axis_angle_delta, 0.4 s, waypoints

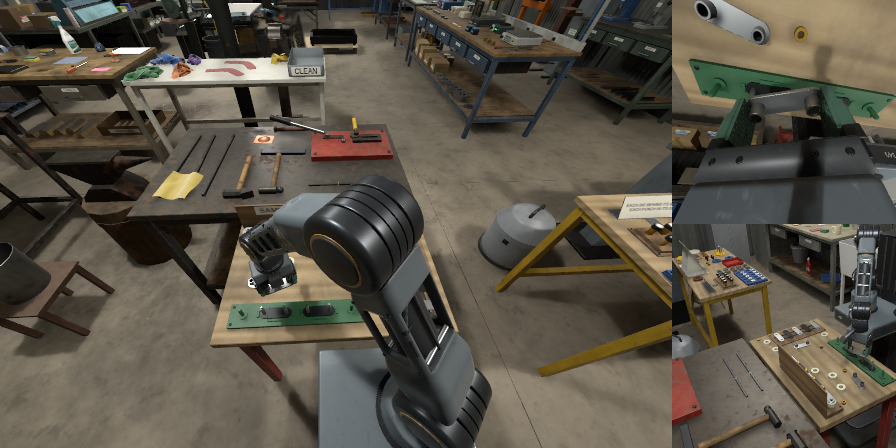R 353 309 111, 0 -1 -100, 37 -93 1, 80. Base. Camera 18 163 724, 66 -3 -75, -5 -100 0

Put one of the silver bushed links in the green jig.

position: -4.3 7.7 -1.2; rotation: 0.01 -0.01 -1.00 20.3; gripper: 6.9
base: 0.0 0.0 0.0
